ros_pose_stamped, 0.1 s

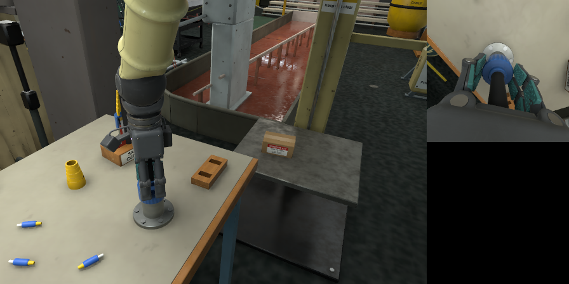R 783 -231 99, 1 0 -100, 91 -41 1, 57. Camera 346 19 513, 60 -60 -53, -69 -72 4
pose: {position: {x: 0.7830, y: -0.2311, z: 0.0988}, orientation: {x: 0.840, y: 0.542, z: 0.004, w: 0.000}}
gripper: {position: 0.0573}

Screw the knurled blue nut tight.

pose: {position: {x: 0.7839, y: -0.2326, z: 0.1005}, orientation: {x: 0.942, y: 0.335, z: 0.004, w: 0.001}}
gripper: {position: 0.0476}
